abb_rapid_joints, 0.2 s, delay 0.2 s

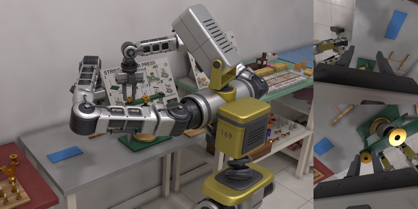R joints 125 -16 -115 58 -43 82 84, 429 128 239, 0 0 -100, -36 -93 0, 28. L joints 112 70 -92 109 103 -105 -53, 384 332 231, 0 0 -100, 100 -6 0, 59. Torso joints 324. Base. Camera -699 970 854, 68 -60 -42, -65 -76 3
T_ROB_R: MoveAbsJ [124.7,-16.1,-115.2,58.1,-43.1,82.4,84.4], vmax, fine, tool0;
T_ROB_R: g_MoveTo 28.3;
T_ROB_L: MoveAbsJ [111.9,70.4,-92.1,109.1,103.2,-105.0,-53.0], vmax, fine, tool0;
T_ROB_L: g_MoveTo 58.8;
Set_torso [323.5];
Set_base [0.0,0.0,0.0];

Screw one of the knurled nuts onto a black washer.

T_ROB_R: MoveAbsJ [126.4,-16.6,-117.9,58.7,-39.7,81.2,131.9], vmax, fine, tool0;
T_ROB_R: g_MoveTo 18.3;
T_ROB_L: MoveAbsJ [111.9,70.3,-92.1,109.0,103.2,-105.1,-53.1], vmax, fine, tool0;
Set_base [0.1,0.0,0.0];
